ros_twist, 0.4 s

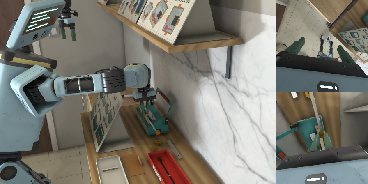R 522 -399 122, 2 -1 -100, -89 46 -2, 16. L 451 192 455, 0 0 -100, 0 -100 0, 110. Base. Camera -401 -1426 799, 60 70 -38, 74 -67 -5

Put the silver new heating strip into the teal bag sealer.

right_twist: {linear: {x: 0.107, y: 0.219, z: -0.002}, angular: {x: 0.02, y: 0.02, z: 0.00}}
right_gripper: {position: 0.000}
left_twist: {linear: {x: 0.000, y: 0.000, z: 0.000}, angular: {x: 0.00, y: 0.00, z: 0.00}}
left_gripper: {position: 0.110}
cmd_vel: {linear: {x: 0.000, y: 0.000}, angular: {z: 0.000}}
